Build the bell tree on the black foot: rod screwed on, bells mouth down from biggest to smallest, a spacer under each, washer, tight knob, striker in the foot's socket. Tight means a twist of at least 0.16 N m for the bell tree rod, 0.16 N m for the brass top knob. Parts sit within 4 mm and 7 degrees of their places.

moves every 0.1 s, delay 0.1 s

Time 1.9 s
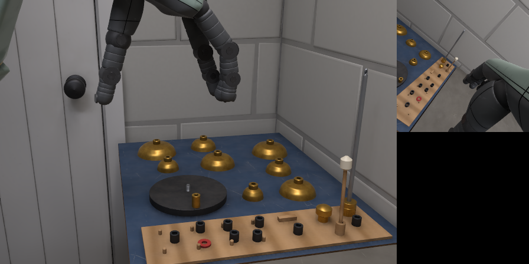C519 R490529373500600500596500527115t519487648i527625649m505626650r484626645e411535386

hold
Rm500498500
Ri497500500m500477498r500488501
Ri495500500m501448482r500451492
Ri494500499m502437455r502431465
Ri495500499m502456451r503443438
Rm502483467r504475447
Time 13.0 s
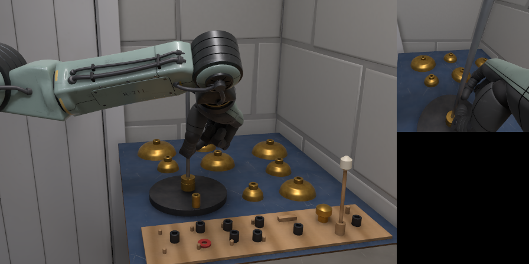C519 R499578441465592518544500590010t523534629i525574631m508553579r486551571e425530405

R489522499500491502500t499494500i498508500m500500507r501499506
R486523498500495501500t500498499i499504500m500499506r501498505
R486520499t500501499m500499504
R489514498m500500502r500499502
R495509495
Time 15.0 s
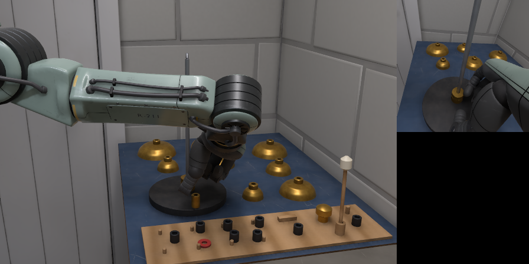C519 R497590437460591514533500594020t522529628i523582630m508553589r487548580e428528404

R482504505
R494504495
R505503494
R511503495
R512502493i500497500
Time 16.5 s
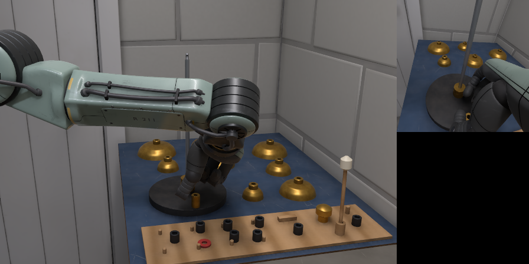C519 R497590434460591515534499594018t522529628i523579629m508553589r487548580e430527403

R479502518i500504501
R481501509
Ri500501500
hold
hold
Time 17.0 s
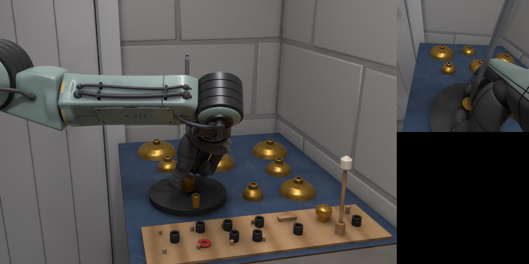C519 R492590440461591514534500594021t522528628i523584630m508553590r487548580e424531405

R500503496
R500504493
R504503494
R509502495
R511502493i500497500
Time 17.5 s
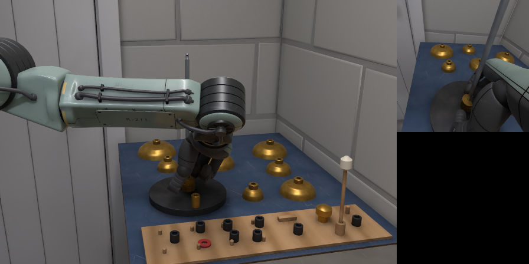C519 R493592439460591515533499594022t522528628i523587630m508553589r487548580e426530404

R510501490
R506501487i500495500
R501501486i500494499
R496501486i500492498
R492502487i501489497
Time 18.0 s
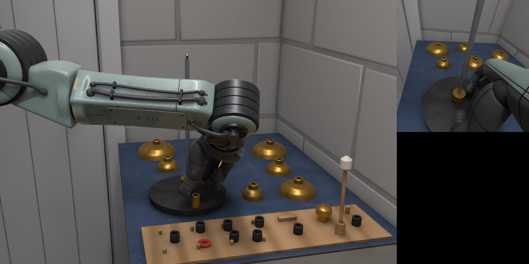C519 R497591434461591515534499594024t522528628i521591632m508553589r487548580e429528402

R493499488i502488497
R498494494i501491497
R506494510i500499500
R507498525i499504501
R494501526
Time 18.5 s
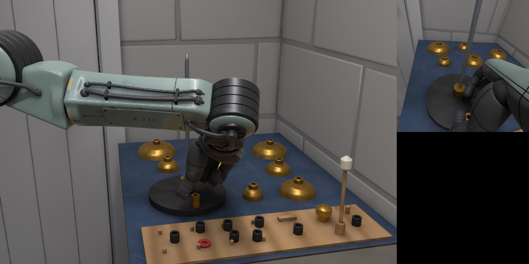C519 R497590434460591515534499594019t522529628i523580629m508553589r487548580e430527403

R480503518
R482504505i500501500
R494504496
R505504494
R511503495i500499500
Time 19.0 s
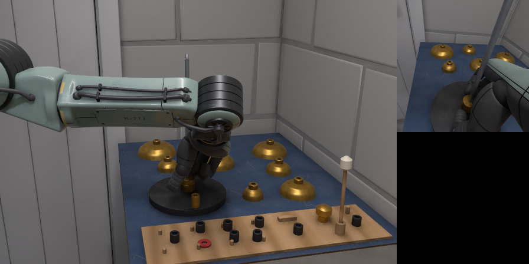C519 R492591439461591514533499594022t522528628i523586630m508553589r487548580e424531405

R512502493
R509502490i500497500
R505501487
R501501485i500495499
R497502485i500492498
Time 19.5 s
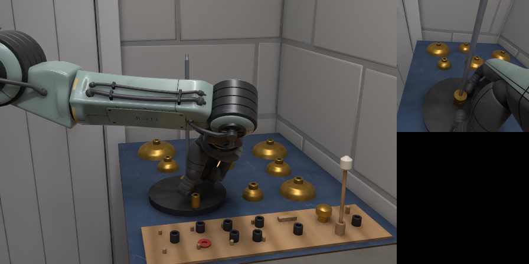C519 R497592435461591515534499594024t522528628i522591632m508553589r487548580e429528402

R493502487i501489498
R494499489i501488497
R498494494i501491498
R505494510i500499500
R507498525i500504501
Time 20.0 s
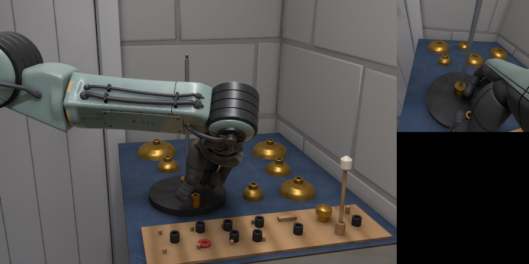C519 R496590430461591515534499594018t522528628i523579629m508553589r487548580e429528401

R494501526i499505501
R480503518
R483504505
R494504495
R505503494
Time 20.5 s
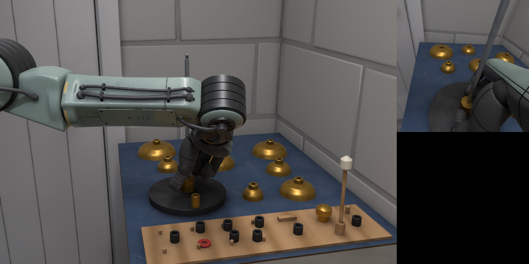C519 R492591440461591514533500594021t522529628i522584630m508553589r487548580e424531405

R511503495
R512503493i500497500
R509502490
R504501487i500496499
R500500486i501495499
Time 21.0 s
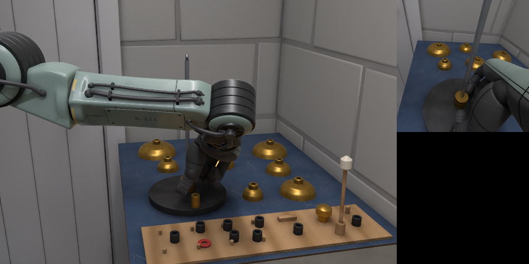C519 R496592437460591515533499594023t522528628i522588631m508553589r487548580e429528403

R497501486i501492498
R493501486i502489497
R494498488i502487497
R498495494i502489497
R505495510i500499500
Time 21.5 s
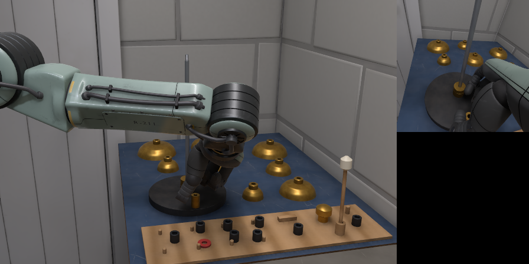C519 R496591430460591515534500594019t522528628i523580629m508553589r487548580e428528401

R507498525i499504501
R494501526i499505501
R480502518
R482501508
R492499502
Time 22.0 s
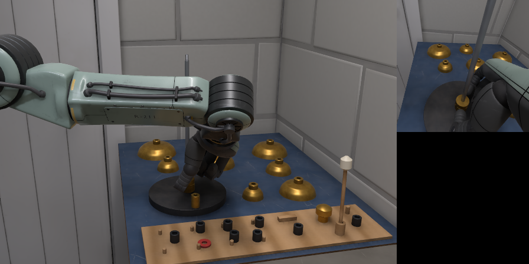C519 R492591440460591514533500594021t522529628i523583630m508553589r487548580e423531405

hold
hold
R500503497
R500505493
R504503494
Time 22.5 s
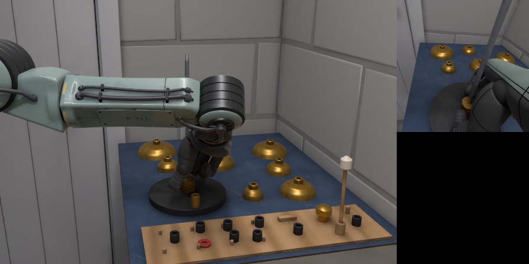C519 R492592440460591514533500594021t522528628i523584630m508553589r487548580e424531405

R509502495
R512502492i500498500
R510502489i500497500
R506501487i500495500
R501501486
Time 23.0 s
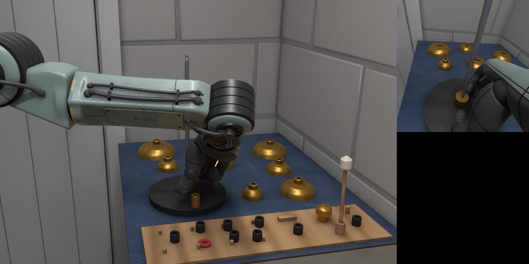C519 R496592436460591515533499594023t522528628i522589631m508553589r487548580e429528403

R496502486i501491498
R492502487i502489497
R493499489i502488497
R498495494i501491498
R506494510i500499500
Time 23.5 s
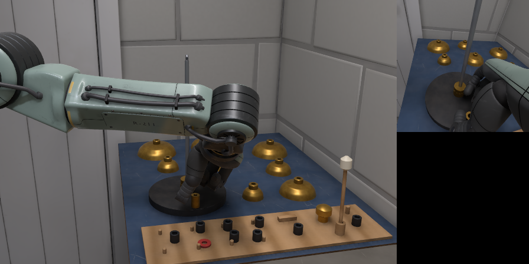C519 R496591430460591515534499594019t522528628i523579629m508553589r487548580e428528401

R507498525i500504501
R494501526i499505501
R480503518
R482504505
R493505496
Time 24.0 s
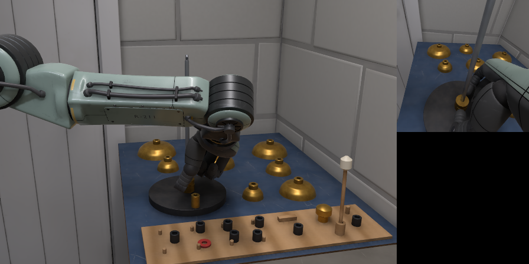C519 R492591440460591514533500594021t522529628i523583630m508553589r487548580e423531405

R505503494
R511503495i500499500
R512502492
R509501489i500497500
R505501487i500495499
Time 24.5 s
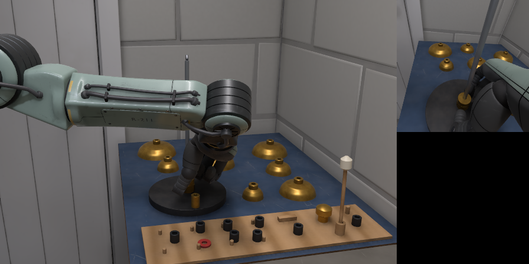C519 R495592438460591514533500594023t522528628i522588631m508553589r487548580e428528404

R501501486
R497502486i501491498
R493502487i502489497
R493499488i502487497
R498494493
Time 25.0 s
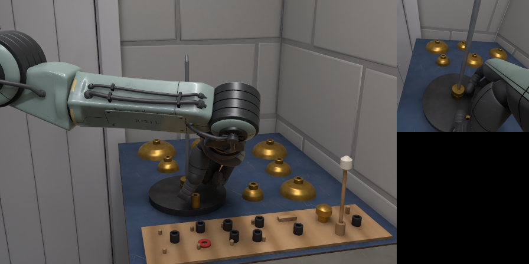C519 R496592431460591515534500594021t522528628i523584630m508553589r487548580e428528401

R505494510i500499500
R507498525i499504501
R494501526i499505501
R480503518
R482504505
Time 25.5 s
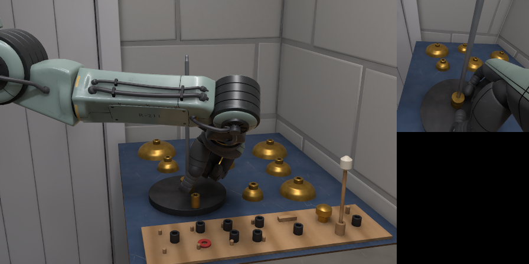C519 R495591439460591514533500594020t522529628i523583630m508553589r487548580e425531405

R494504496
R505503494
R511503495i500499500
R512503492
R509501489i500497500
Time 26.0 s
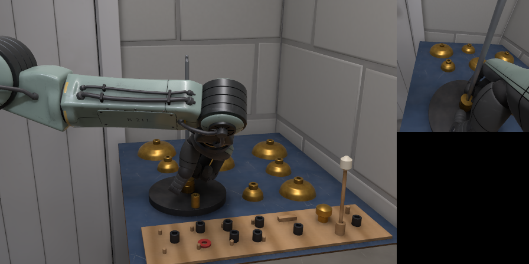C519 R494592438460591514533499594022t522528628i523587630m508553589r487548580e427529404

R505501487i500496500
R501501486i500494499
R496502486i501491498
R493502487i502489497
R493499488i502487497
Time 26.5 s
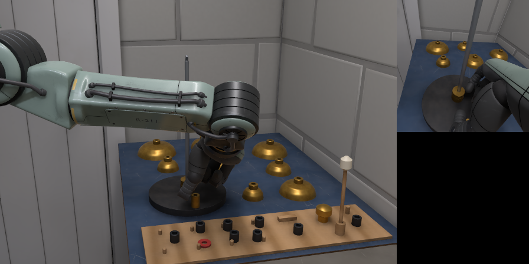C519 R497592433461591515534499594024t522528628i522590632m508553589r487548580e428528401

R498495493i501490498
R505494510i500499500
R507498526i499504501
R494501526i499505501
R480502518
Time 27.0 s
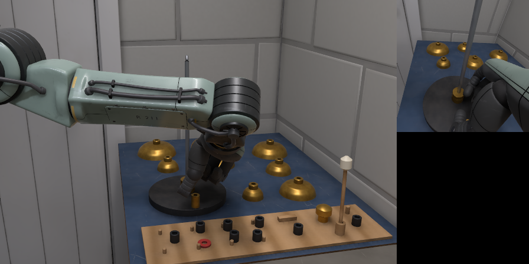C519 R497591437460591514533500594019t522529628i523581630m508553589r487548580e428528404

R482501508i500502500
R492500502
hold
hold
R500503497
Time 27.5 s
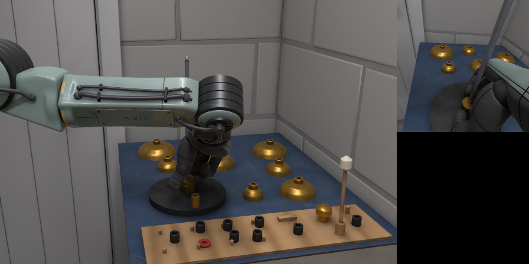C519 R492591440460591514534500594021t522528628i523584630m508553589r487548580e423532405

R500505493
R505503493
R510502495
R511502493i500497500
R509501490i500496500
